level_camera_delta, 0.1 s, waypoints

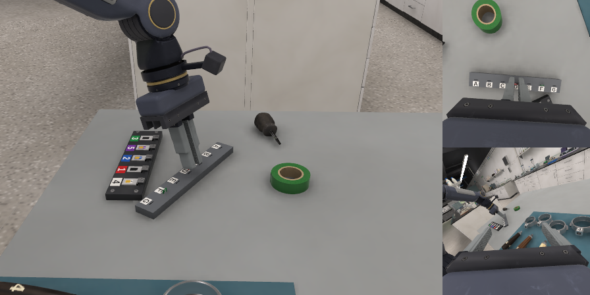R -226 192 125, 64 19 74, 66 36 -66, 110. L -48 345 571, 25 96 -16, -53 0 -85, 8. Camera 383, 0 49 87, 100 0 0

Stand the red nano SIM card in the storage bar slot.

R499500500500500500500 L500504499500500500499
